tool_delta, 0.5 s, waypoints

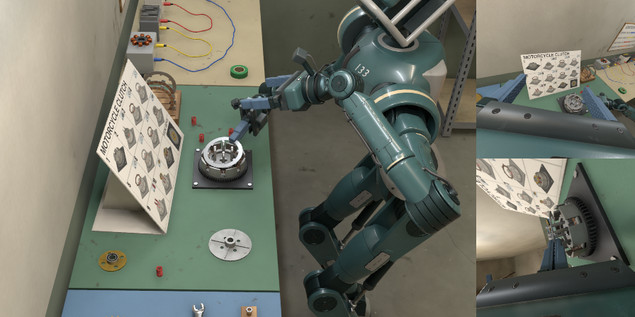R 21 1155 1500, -53 25 -81, 14 97 21, 1. L 71 820 1236, -83 38 42, 48 8 87, 110. Base. Camera 1236, 2 63 77, 100 -3 0

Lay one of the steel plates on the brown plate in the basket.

R500515503501500500499
